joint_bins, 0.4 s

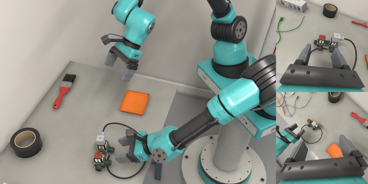R joints -17 27 94 143 -33 27, 652 -56 307, 57 12 -81, 18 -98 -2, 94. L joints 4 43 95 110 22 30, 735 139 111, 73 -49 -47, -55 -83 0, 61. Camera 953 757 1086, -29 -63 -72, -90 44 -2

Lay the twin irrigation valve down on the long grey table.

128 128 128 128 128 128 254 130 119 137 129 129 126 255
